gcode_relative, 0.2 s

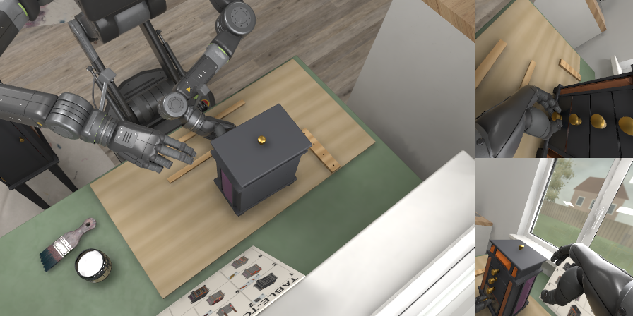R 619 -190 1088, 35 50 -79, 79 29 53, 60, tips 15 9 125, 24 84 125, 7 84 126, -10 40 66, -22 39 59. L 606 -13 850, 98 -3 -21, 9 -81 58, 11, tips 16 -33 124, 24 -59 125, 6 -60 125, -9 -41 57, -21 -41 51. Base. Camera 1002 -327 1887, -34 26 -90, 59 80 1

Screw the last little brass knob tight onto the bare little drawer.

T1 G91 G1 X0.0 Y0.0 Z0.0 A0.0 B0.0 C0.0 S60.3
T2 G91 G1 X0.6 Y-0.2 Z0.2 A20.3 B-1.7 C-0.2 S0.0
T2 M100 (ring) -0.9 -0.8 -0.8
